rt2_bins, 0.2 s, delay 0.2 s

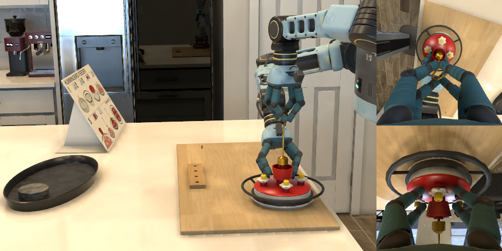R 371 94 78, 0 62 -79, -100 -1 0, 52, tips 19 -34 131, 19 34 131, -19 34 131, -19 -34 131. L 372 128 242, 0 0 -100, 97 23 0, 0, tips 19 5 130, 19 -8 130, -19 -4 131, -19 9 130. Base. Camera 664 1528 567, -3 -97 -24, -100 4 -2

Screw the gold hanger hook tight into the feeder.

0 128 128 128 128 128 128 136 128 128 128 128 128 128 128 128 128 128 128 128 128 128 128 128 128 45 255 128 119 122 128 143 119 128 141 119 128 113 120 128 128 128
